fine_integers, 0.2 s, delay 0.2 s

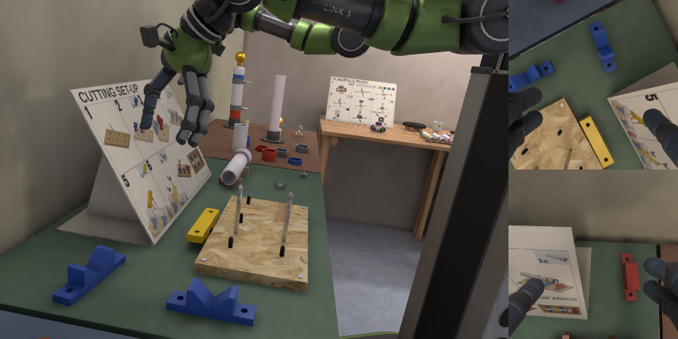R 602 -420 1048, 47 -12 -88, -25 -97 -1, 89, tips 0 -54 146, 12 53 147, -12 53 147. L 665 67 1013, 23 17 -96, 56 -83 -1, 90, tips 0 54 145, 12 -53 147, -12 -53 147. Base. Camera 682 628 1135, -27 -91 -31, -96 25 11
60219,-41999,104806,29635,-3826,7651,8914,0,-5356,14576,1152,5268,14667,-1152,5268,14667,66472,6727,101288,-28881,-8837,-4201,9031,0,5410,14541,1152,-5330,14680,-1151,-5330,14680,0,0,0

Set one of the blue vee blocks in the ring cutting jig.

60209,-41746,104897,29622,-3805,7654,8953,0,-5383,14574,1152,5336,14664,-1152,5336,14664,66447,6982,101268,-28880,-8851,-4201,8999,0,5401,14506,1152,-5346,14610,-1152,-5346,14610,-836,-6876,-204
